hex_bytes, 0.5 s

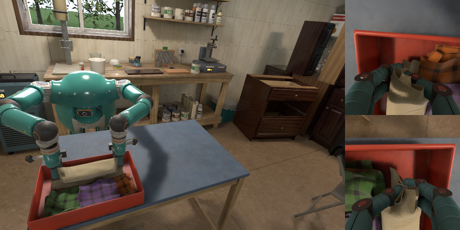R -406 628 576, -5 99 9, -43 -11 90, 0, tips 0 -6 142, 12 9 145, -12 9 145. L -182 631 679, -5 99 11, 42 12 -90, 0, tips 0 5 142, 12 -7 145, -12 -8 145. Base. Camera 689, 5 46 89, 99 -11 0

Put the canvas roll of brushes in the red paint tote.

7FC8528627D1808802FFF8008008008008008008008008008027AC8678207FD802FFF800800800800800800800800800800800800
